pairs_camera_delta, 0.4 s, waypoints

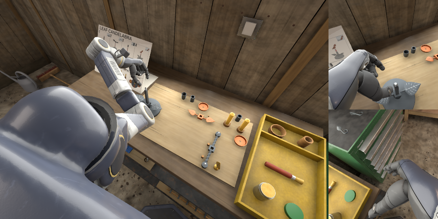R 475 418 286, -2 -9 100, 88 47 6, 96, tips 15 -12 123, 21 106 124, 4 106 125, -13 107 122, -28 104 102. L -101 -143 741, 36 74 57, -53 66 -53, 28, tips 15 -17 124, 15 -76 125, 6 -43 74, -10 -40 66, -21 -39 60. Base. Head 41 51. Camera 689, 0 -62 -78

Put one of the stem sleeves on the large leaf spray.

R: position x=+1 y=+1 z=+0 | L: position x=+92 y=+6 z=-24 rotation rx=-0.1 ry=-2.2 rz=-2.4 thumb thumb_x=+0 thumb_y=+1 thumb_z=+0 index index_x=+0 index_y=+0 index_z=+0 middle middle_x=+0 middle_y=+0 middle_z=+0 ring ring_x=+0 ring_y=+0 ring_z=+0 little little_x=+0 little_y=+0 little_z=+0 | base forward=+0 left=+0 turn_left=+0.0 | head pan=-0.1 tilt=+0.0
